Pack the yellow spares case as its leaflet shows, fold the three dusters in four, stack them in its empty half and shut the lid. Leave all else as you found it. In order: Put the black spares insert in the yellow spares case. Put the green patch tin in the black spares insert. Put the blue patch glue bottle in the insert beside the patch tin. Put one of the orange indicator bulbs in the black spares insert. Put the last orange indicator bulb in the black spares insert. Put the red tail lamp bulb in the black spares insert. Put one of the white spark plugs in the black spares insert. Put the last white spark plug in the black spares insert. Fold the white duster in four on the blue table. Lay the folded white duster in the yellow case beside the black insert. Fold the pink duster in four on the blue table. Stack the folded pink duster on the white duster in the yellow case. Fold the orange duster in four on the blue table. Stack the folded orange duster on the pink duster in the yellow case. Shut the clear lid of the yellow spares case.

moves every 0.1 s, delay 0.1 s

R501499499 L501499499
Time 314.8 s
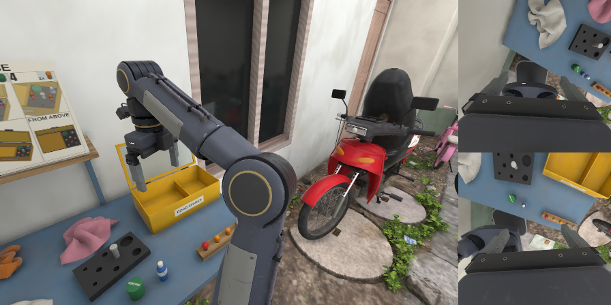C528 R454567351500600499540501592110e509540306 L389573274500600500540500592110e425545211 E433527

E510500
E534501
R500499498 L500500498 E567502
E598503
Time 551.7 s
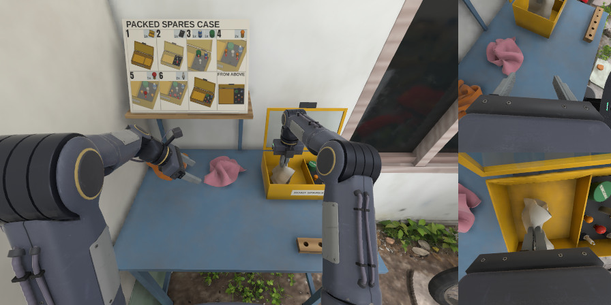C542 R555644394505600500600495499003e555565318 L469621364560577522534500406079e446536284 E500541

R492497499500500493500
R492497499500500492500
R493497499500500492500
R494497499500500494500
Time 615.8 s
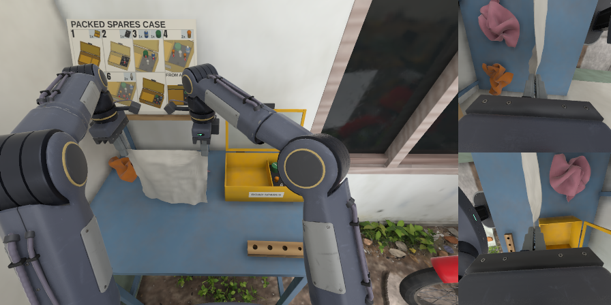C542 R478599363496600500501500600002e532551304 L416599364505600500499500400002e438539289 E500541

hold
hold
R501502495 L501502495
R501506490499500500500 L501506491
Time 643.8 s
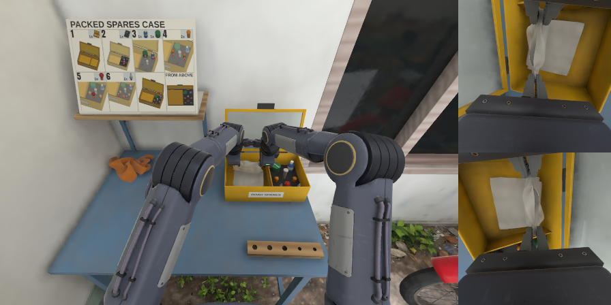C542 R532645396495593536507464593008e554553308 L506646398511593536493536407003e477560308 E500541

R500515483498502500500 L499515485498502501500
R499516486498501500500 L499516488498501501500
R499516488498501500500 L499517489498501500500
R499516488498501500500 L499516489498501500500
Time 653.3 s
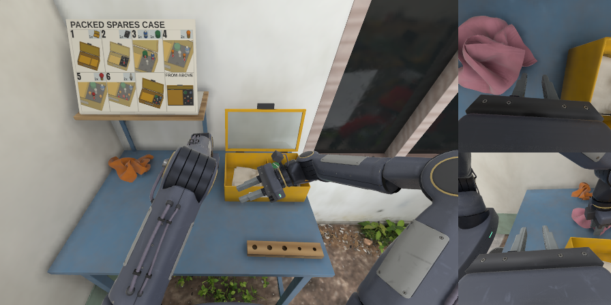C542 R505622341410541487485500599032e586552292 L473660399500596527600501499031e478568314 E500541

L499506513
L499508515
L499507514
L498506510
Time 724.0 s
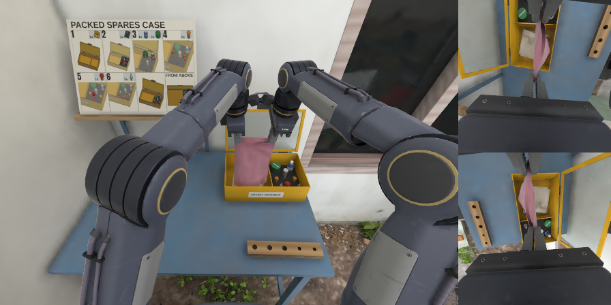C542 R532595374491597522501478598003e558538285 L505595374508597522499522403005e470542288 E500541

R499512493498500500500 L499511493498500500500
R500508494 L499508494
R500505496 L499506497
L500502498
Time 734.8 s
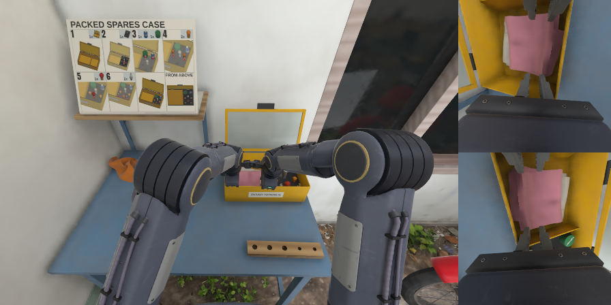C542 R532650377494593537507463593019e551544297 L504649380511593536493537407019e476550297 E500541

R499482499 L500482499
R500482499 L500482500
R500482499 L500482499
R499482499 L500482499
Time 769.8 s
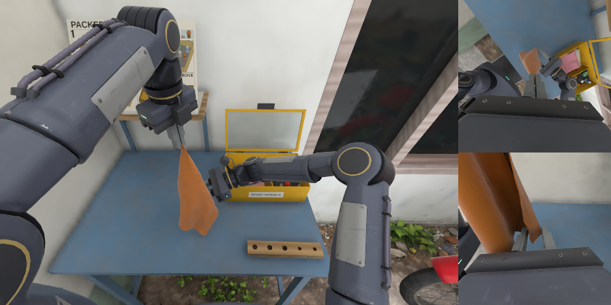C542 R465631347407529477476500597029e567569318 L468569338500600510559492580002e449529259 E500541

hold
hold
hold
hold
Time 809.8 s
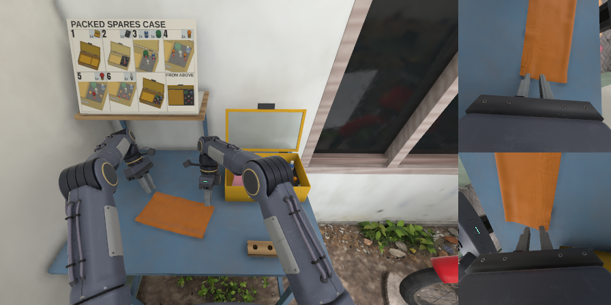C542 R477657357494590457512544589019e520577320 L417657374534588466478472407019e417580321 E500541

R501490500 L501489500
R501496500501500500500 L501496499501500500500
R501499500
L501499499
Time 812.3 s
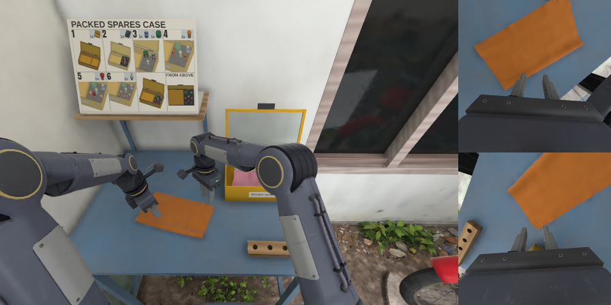C542 R478651358499598482429512570032e526563314 L436649341517599502569490428034e428537282 E500541

R501503498503489503500e502496498 L523503488501488504500
R501502498503489503500 L524503487501488504500
R501502498503489503503 L524503487501488504500
R501502499504489504500 L523503487500488504500
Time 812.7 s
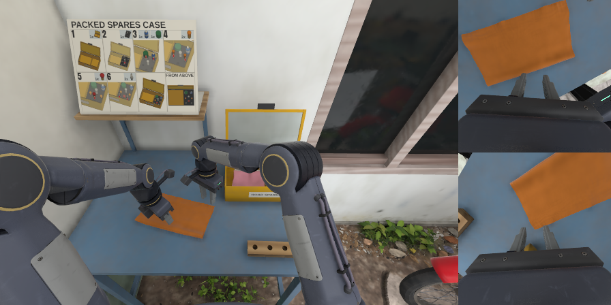C542 R478653357498599487418506556035e528561313 L446651336510599506581496441034e434535279 E500541

R501503499504488503500 L523503487500487504500
R501503498503488503500 L523503487501488503500
R501503498503489503500 L522503488501489503500
R501503499502492502500 L521505493501491503500
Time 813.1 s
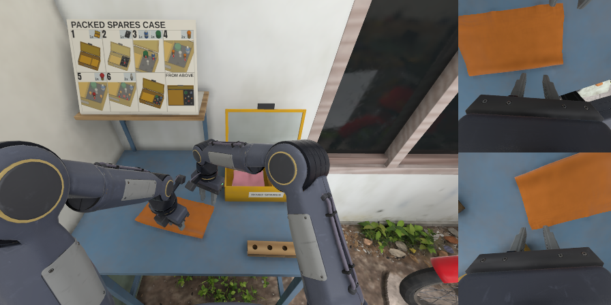C542 R478655357495599491409499541035e531560313 L456653330503600509591501458034e443533277 E500541

R501503498502495502500 L518506498501494502500
R500505498502496502500 L517507500500495501500
R500504498501496501500 L517506501500496501500
R500504498501496501500 L517507501500496501500
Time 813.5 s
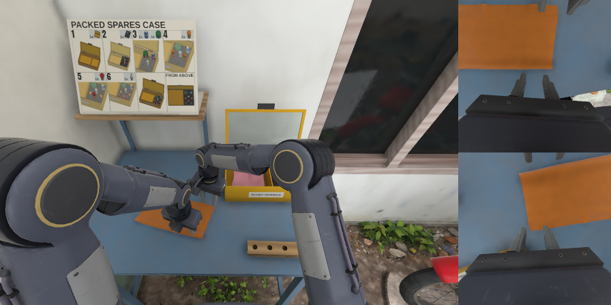C542 R478657357493599493406495533035e532560313 L464656330499600509594504467034e452535280 E500541

R500504498501496501500 L516507501501496501500
R501503498501497501500 L513505500501496501500
R501502499 L508502500
R500501499500499500500 L504501500
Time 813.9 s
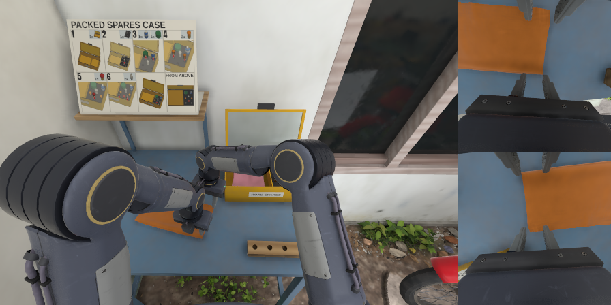C542 R478659356492599494404494528035e532561313 L470659330496599510596506472034e459536281 E500541

L501500499
R500499499
hold
hold
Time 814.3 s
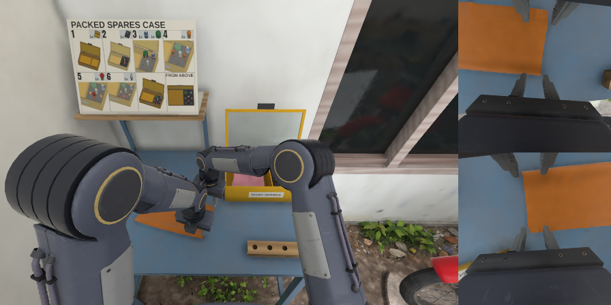C542 R478659356492599494404494527035e532561313 L470659330497599510596506472034e459536282 E500541

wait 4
R501507499 L500507500
R501514499 L500514500
R501517500 L501517500
R501516500 L501516499
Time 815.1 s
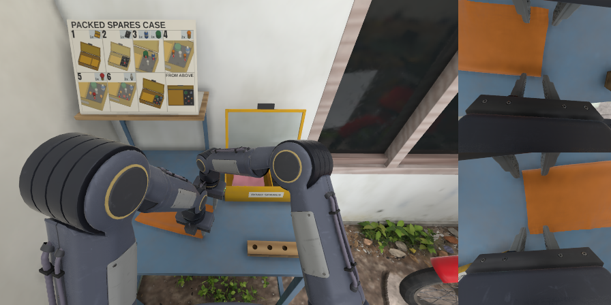C542 R478663356492599494404494527035e531563315 L470663331497599510596506472034e461538286 E500541

R501513499 L500513499
R500509499 L500509499
R500507499 L501507499
R500506499 L500506499
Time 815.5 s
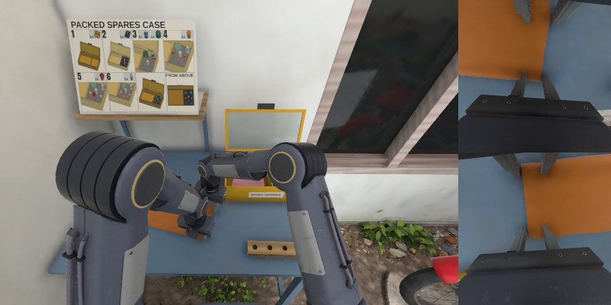C542 R478668356492599494404494527035e531565317 L470668330497599510596506472034e464541290 E500541

R500503499 L500504499
hold
hold
R499501500500500500494 L499502500500500501495
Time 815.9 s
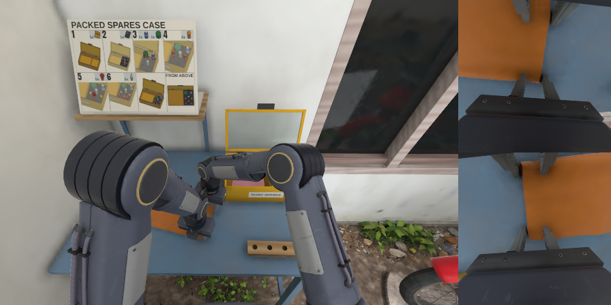C542 R478670357492599494404494527035e530566317 L470670331497599510596506472034e463541291 E500541

R498501500500500500489 L498502500500500501490
R497501500 L497502500
R496500501501500501484 L496501500500500501485
R495500500 L495501501
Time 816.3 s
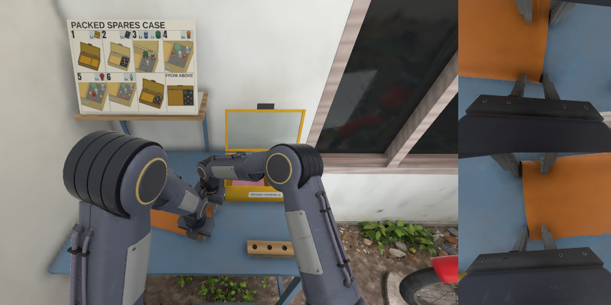C542 R477670357492600494404494527020e529566317 L470670331497600509596505472028e463541291 E500541

R497500500500500500490 L494501501501499501490
R496500500500500500490 L494501501501499500490
R495500500500500500495 L494501500500500500494
R495500500500500500495 L496501500500500501494
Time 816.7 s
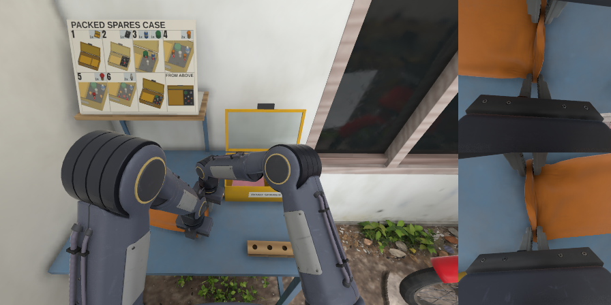C542 R476670357492600494404494527009e528567317 L468670331497599510596506473010e461541291 E500541

L498501500500500501495
L499501499500500500495
L499501499500500500495
hold
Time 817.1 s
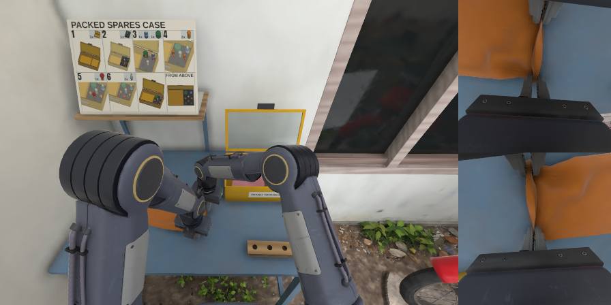C542 R475670357492600494404494527003e528567317 L467670332497599509596506473009e462541291 E500541

L500501499
hold
R500501499500500500490
hold
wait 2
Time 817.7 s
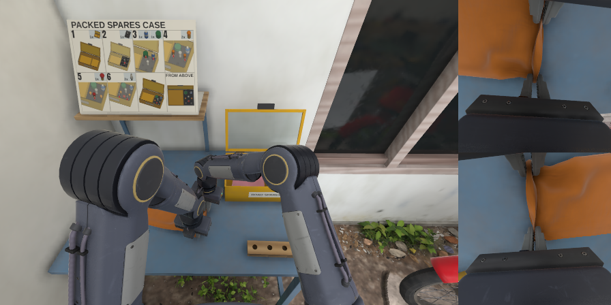C542 R475670357492599494404494527003e528567317 L467670332496599509596506473009e462541291 E500541

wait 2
R500499499 L500499499
R500497499 L499497499
R499494499 L499495499
R499491499 L499492499
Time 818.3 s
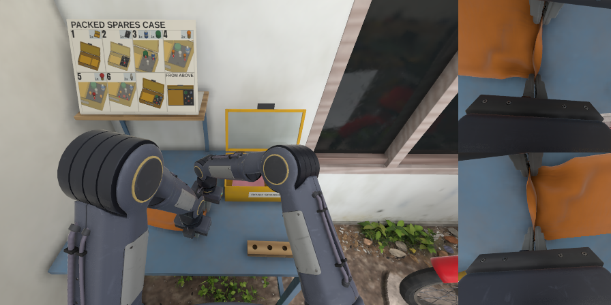C542 R475669357492599494404494527003e528567317 L467669332496599509596506473003e461541290 E500541

R499490500 L499491499
R499491500 L499492499
R499491500 L500492500
R498490500 L499490500
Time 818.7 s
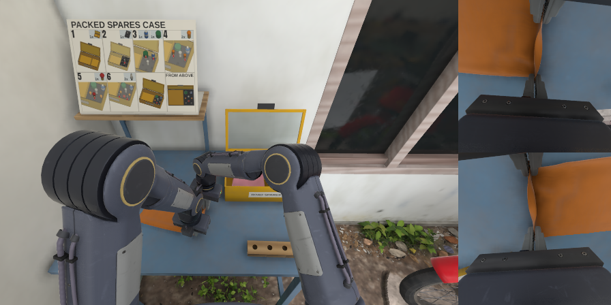C542 R474665357492599494404494527003e529565316 L467665332496599509596506473003e460539287 E500541

R497487500 L498487500
R497484500 L497483500e494494487
R497482500 L496482500e493493486
R496481500 L496481500e491493487
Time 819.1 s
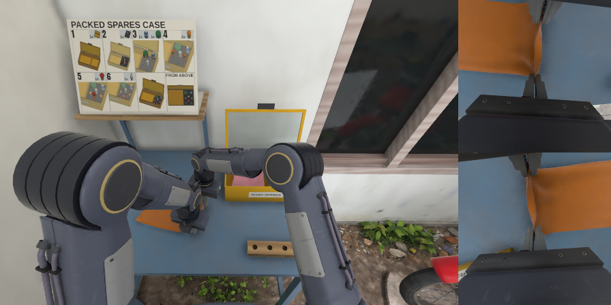C542 R473659358492599494404494527003e529563314 L465659332496599510596506473003e456536282 E500541

R495481500 L496482500e491494489
R496482501 L496482500e491495489
R496482501 L496482500e490495488
R496483500 L496483500e491496489
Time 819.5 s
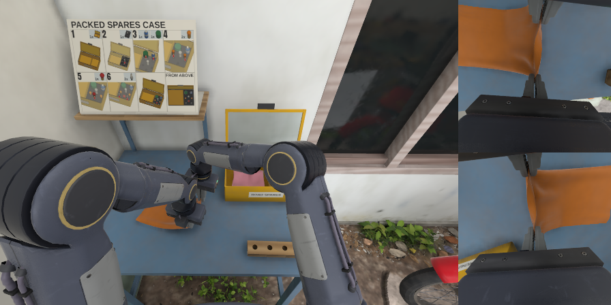C542 R471651358492599494404494527003e529561313 L463651333496599510596506473003e452533276 E500541

R497486500 L497487500
R499491500 L498491500
R500495500 L499495500
hold
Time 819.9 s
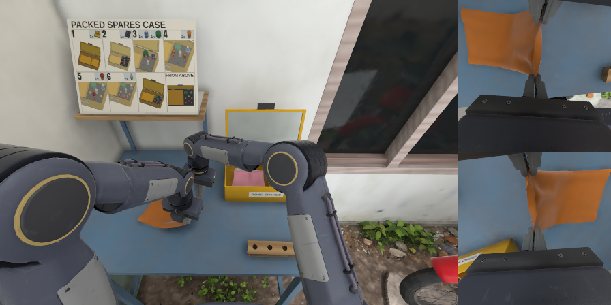C542 R470646359492599494404494527003e528560312 L462646333496599509596506473003e449532274 E500541

hold
hold
hold
R499494499500501500500 L499494499500501500500
R498488500 L498489500
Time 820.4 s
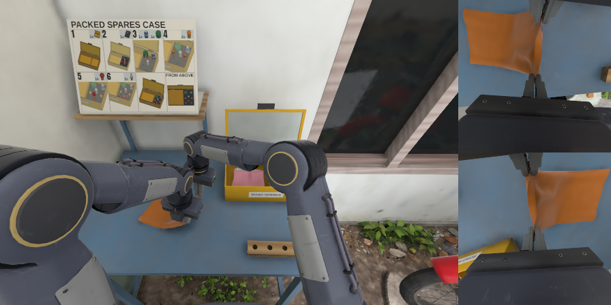C542 R469645359492599494404494528003e528560312 L462645333496599509596506472003e449532273 E500541

R497482501500501500500 L496483501500502500500
R497479501500502500500 L494478502501502501500
R496477501500503501500 L493476502501502501500
R496475501501503501500 L494476502500502501500
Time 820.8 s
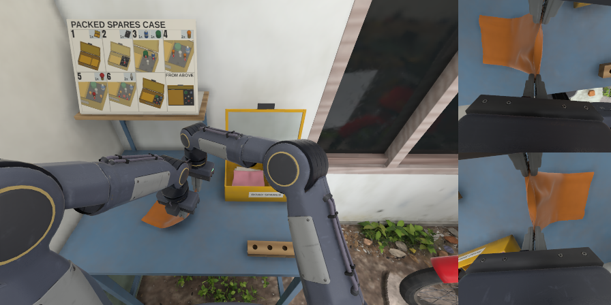C542 R468637360491599494405493530003e528558310 L459636334496599510595507470003e443531268 E500541

R496476501 L494476502500503501500
R496476501500502500500 L494476502500503501500
R496476502500503501500 L494477501500502501500
R497475502500503501500 L495475502500503501500
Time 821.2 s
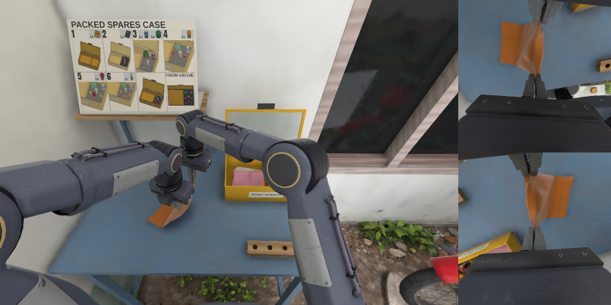C542 R466626361490599495406492534003e527557309 L457626335496599511594508466003e438531263 E500541

R501472499500506501500 L496472502500506501500
R505470497501510500500 L497470501500510501500
R508467496501512500500 L498468501500512501500
R508468496500512501500 L498468501501512501500
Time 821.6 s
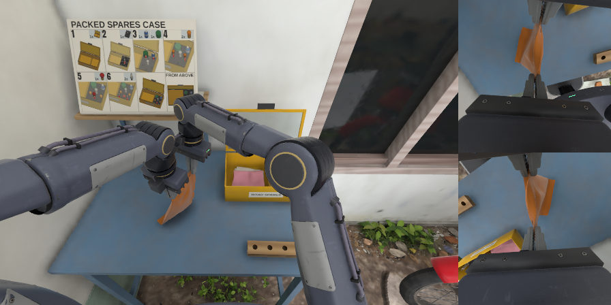C542 R467613360489599497411491546003e528553305 L455613337496599511588509454002e432531260 E500541

R508468497500512501500 L498468501501511501500
R508469497500512501500 L499469501500511501500
R513479496501511500500 L505479502500512501500
R519489495501512500500e512486487 L511488503500512501500
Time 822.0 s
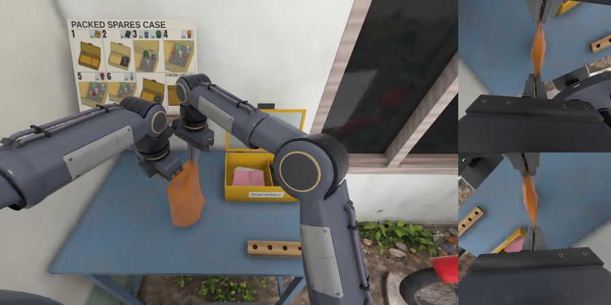C542 R471601359487599500421490561003e531549301 L455601338497599513578510439002e429531258 E500541

R522493495500512501500 L514493503500511501500
R522492495500512501500 L514493503500512500500
R522492495501512500500 L514493503501512500500
R520493494501511500500 L514493503501511500500
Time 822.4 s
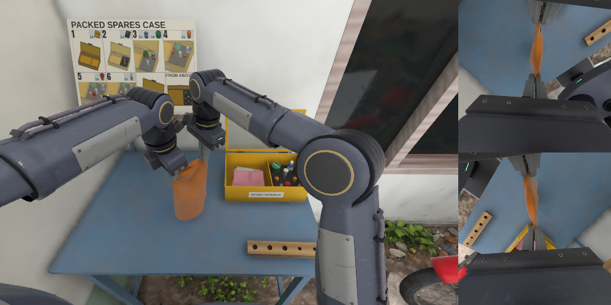C542 R480598357487599503434489574003e538543295 L460598339499599514566511426002e432531259 E500541

R521493494500511500500 L514493503501512500500
R522492495500512500500 L514493503500512501500
R521492495500512500500 L514492503500512501500
R522493495500512500500 L515493503501512500500e511499504
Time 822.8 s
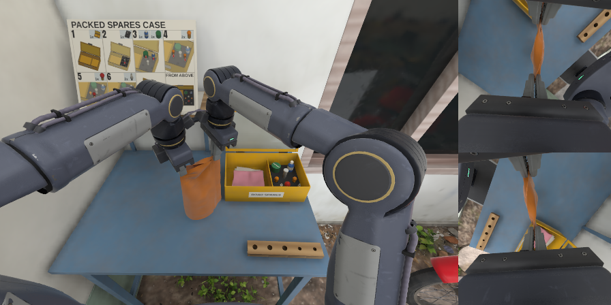C542 R489595355487599506448488585003e544539289 L466595341500599514552512415002e435531262 E500541

R524494496501512500500 L518495506501512500500
R526496498501513500500 L522495509501513500500
R528497499501513500500 L524496510501513500500
R527497499501513500500 L524497510501512500500
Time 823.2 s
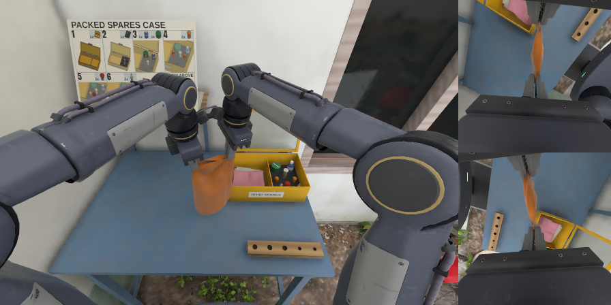C542 R500593355488599509465487593003e550536284 L475593345503599515534513407002e441530265 E500541

R528496499501513500500 L524497510502513500500
R528496499501513500500 L523497510502513500500
R526496498501513500500 L523496510501513500500
R526497498501513500500 L523497510501512501500
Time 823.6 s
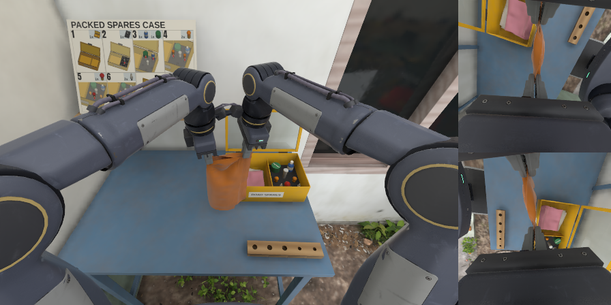C542 R512592354490599513485486598003e556534278 L486592350506599515515514402002e447532271 E500541

R522498500501509500500 L520498508501508500500
R517499501500505500500 L516499505500505500500
R514499501500503500500 L514499504500503500500
R514499501500502500500 L514500504501503500500
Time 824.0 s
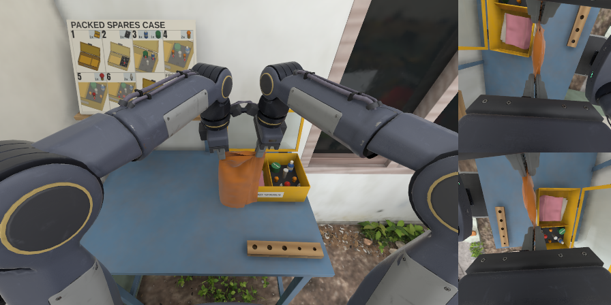C542 R520592355491599514494485599003e559534275 L494592353507599515506515401002e452533275 E500541

R515499501500503500500 L514499504501503500500
R515499501500503500500 L514499504500503500500
R514499502500503500500 L514499504500503499500
R513499502500503500500 L513500503500503499500
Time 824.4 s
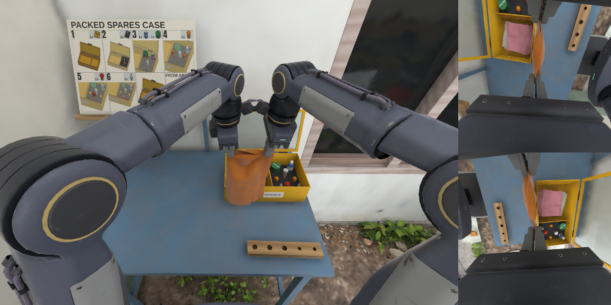C542 R527592356491599515499485599003e561534275 L500592356508599515501515401002e456534279 E500541

R510499500 L510499502500502500500
R507499499500502500500 L507499501
hold
hold
